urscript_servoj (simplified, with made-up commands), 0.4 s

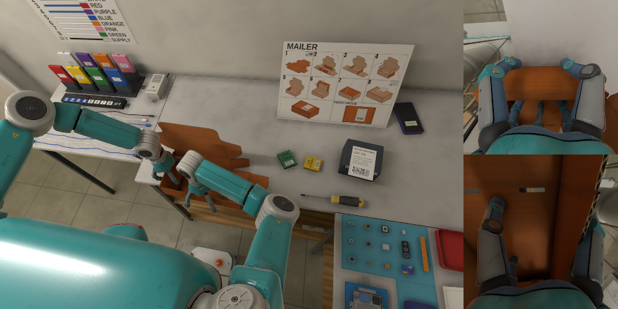R joints 46 17 -61 91 52 -96 -60, 364 -47 776, -7 1 -100, -67 74 5, 126, tips 0 -74 123, 73 0 123, 0 71 123, -73 0 123. L joints 95 26 -120 92 97 -42 -58, 422 97 802, 1 -2 -100, 74 67 0, 84, tips 0 47 123, 46 0 123, 0 -51 123, -50 0 123. Torso joints 468. Base. Camera 93 -316 1653, 44 20 -87, 20 -97 -13
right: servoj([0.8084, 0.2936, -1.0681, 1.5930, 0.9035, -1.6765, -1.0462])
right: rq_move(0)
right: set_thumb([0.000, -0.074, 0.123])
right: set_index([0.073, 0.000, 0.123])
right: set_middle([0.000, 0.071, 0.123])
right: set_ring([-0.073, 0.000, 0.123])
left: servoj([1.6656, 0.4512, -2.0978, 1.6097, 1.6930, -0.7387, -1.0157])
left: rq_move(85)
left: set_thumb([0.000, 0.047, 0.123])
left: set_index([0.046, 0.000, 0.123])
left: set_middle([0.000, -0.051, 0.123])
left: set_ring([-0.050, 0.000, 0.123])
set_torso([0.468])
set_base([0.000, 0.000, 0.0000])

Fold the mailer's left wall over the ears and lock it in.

right: servoj([0.7951, 0.2858, -1.0618, 1.5200, 0.9514, -1.6549, -1.1054])
right: rq_move(17)
right: set_thumb([0.000, -0.060, 0.127])
right: set_index([0.069, 0.000, 0.125])
right: set_middle([0.000, 0.072, 0.123])
right: set_ring([-0.060, 0.000, 0.128])
left: servoj([1.7100, 0.4521, -2.1893, 1.7112, 1.3232, -0.6195, -0.6425])
left: rq_move(122)
left: set_thumb([0.000, 0.030, 0.123])
left: set_index([0.033, 0.000, 0.123])
left: set_middle([0.000, -0.054, 0.123])
left: set_ring([-0.052, 0.000, 0.123])
set_base([0.000, 0.000, 0.0001])
